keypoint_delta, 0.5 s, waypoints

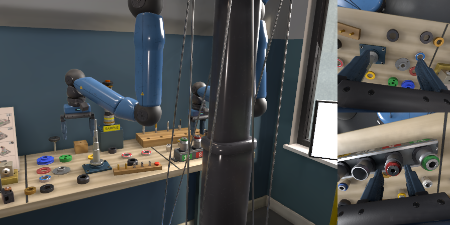R 156 419 1307, 0 100 0, -88 0 -48, 44. L -355 345 1020, 0 100 0, -90 0 -43, 94. Base. Camera 548, 0 24 97, 100 -2 0

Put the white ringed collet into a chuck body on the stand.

R401514537504500503496500498 L500500500 B500500500
